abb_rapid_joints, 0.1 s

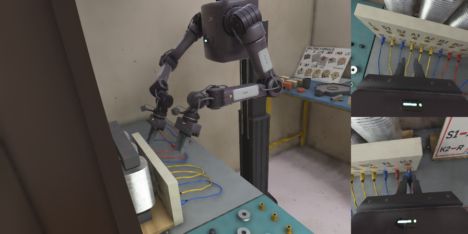R joints 51 4 -85 68 -40 -55 113, 527 97 952, 49 8 -87, 15 -99 0, 13. L joints -21 7 12 118 -14 -67 25, 440 330 1001, 48 14 -87, 29 -96 0, 22. Torso joints 942. Base. Camera 631 1133 1485, -21 -90 -38, -95 28 -12
T_ROB_R: MoveAbsJ [50.7,3.6,-84.5,68.0,-39.7,-55.1,112.9], vmax, fine, tool0;
T_ROB_R: g_MoveTo 13.4;
T_ROB_L: MoveAbsJ [-21.2,6.5,12.5,117.5,-14.2,-67.1,24.9], vmax, fine, tool0;
T_ROB_L: g_MoveTo 22.4;
Set_torso [941.9];
Set_base [0.0,0.0,0.0];

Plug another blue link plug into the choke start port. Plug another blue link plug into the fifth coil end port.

T_ROB_R: MoveAbsJ [51.2,3.0,-84.7,66.8,-39.3,-54.5,112.1], vmax, fine, tool0;
T_ROB_R: g_MoveTo 0.1;
Set_base [-0.1,0.0,0.0];
